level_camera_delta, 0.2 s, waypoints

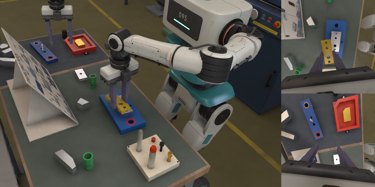R -331 655 1152, 0 100 0, 98 0 20, 78. L -35 673 758, 0 100 0, 77 0 64, 38. Base. Camera 1634, 4 64 77, 100 -7 0

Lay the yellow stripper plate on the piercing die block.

R500500500500500500500 L509504536500519500490 B499500500
